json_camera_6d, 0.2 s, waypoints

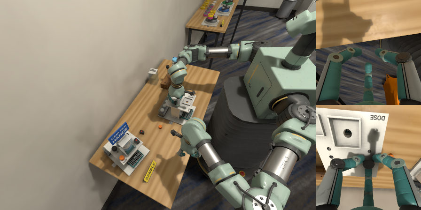R 114 -16 907, 7 61 79, -79 52 -32, 21, tips 0 -18 146, 17 9 146, -16 9 146. L 153 237 745, 7 61 79, 9 -79 60, 34, tips 0 25 147, 22 -12 147, -22 -13 147. Base. Camera 884, -7 -61 -79
{"right": {"position": [0.114, -0.016, 0.907], "rotation": [0.609, 0.600, -0.518, -0.789, 0.521, -0.325], "gripper": 0.021, "thumb": [0.000, -0.018, 0.146], "index": [0.017, 0.009, 0.146], "middle": [-0.016, 0.009, 0.146]}, "left": {"position": [0.153, 0.237, 0.745], "rotation": [-0.993, -0.028, 0.115, 0.092, -0.794, 0.601], "gripper": 0.034, "thumb": [0.000, 0.025, 0.147], "index": [0.022, -0.012, 0.147], "middle": [-0.022, -0.013, 0.147]}, "base": [0.000, 0.000, 0.000]}

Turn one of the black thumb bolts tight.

{"right": {"position": [0.114, -0.016, 0.906], "rotation": [0.899, 0.303, -0.316, -0.431, 0.737, -0.521], "gripper": 0.027, "thumb": [0.000, -0.022, 0.147], "index": [0.020, 0.011, 0.147], "middle": [-0.019, 0.011, 0.146]}, "left": {"position": [0.153, 0.236, 0.745], "rotation": [-0.993, -0.029, 0.115, 0.093, -0.793, 0.602], "gripper": 0.034, "thumb": [0.000, 0.026, 0.146], "index": [0.022, -0.012, 0.147], "middle": [-0.022, -0.013, 0.147]}, "base": [0.000, 0.000, -0.001]}
